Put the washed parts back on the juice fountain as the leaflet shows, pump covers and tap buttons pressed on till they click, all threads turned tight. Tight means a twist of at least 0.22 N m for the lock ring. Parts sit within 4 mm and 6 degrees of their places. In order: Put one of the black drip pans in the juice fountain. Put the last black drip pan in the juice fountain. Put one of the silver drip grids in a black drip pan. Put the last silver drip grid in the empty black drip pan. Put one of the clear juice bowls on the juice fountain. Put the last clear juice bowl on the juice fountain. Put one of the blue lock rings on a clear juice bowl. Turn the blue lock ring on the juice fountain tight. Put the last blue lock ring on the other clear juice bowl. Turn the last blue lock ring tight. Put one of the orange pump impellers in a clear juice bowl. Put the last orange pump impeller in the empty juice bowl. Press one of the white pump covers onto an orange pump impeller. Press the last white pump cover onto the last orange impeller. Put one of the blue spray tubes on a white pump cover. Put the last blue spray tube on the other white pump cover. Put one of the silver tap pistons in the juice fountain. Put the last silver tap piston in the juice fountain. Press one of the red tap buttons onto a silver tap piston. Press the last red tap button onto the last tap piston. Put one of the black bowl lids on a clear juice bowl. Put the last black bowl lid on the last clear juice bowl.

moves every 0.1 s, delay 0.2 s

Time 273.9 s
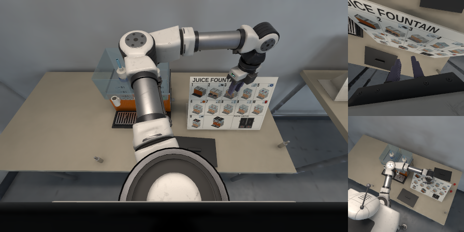C558 R566616352499600501588500547028e476557336 E500558

R544522478500508499500
R544522478500508499500
R544523478500508500500
R544523478500508500500
R544522479500508499500
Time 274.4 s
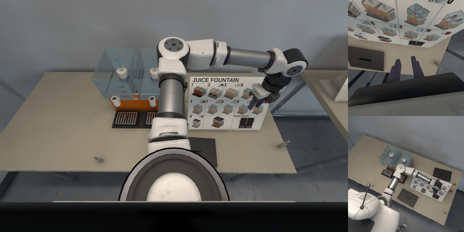C558 R591628340499600500595500533028e499563340 E500558

R543523478500508499500
R544523478500508500500
R544523478500509500500
R544522479500509499500
R543522479500508499500
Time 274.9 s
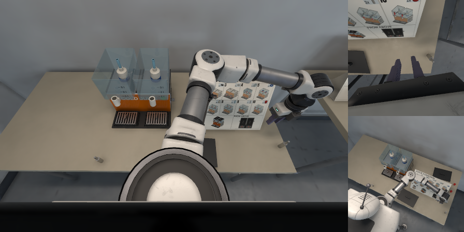C558 R615641328499600500598501517028e524571337 E500558

R543522479500507499500
R541521479500507500500
R533517484501506500500
R523512489501505499500
R512505495
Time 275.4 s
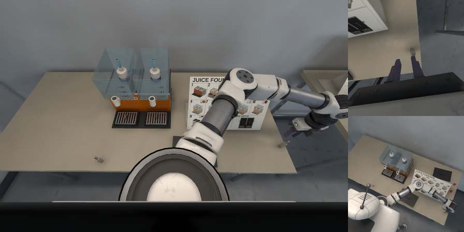C558 R638653317499600500600501503028e548579326 E500558

hold
R500500500
hold
R500502500
R499513500
R499524500
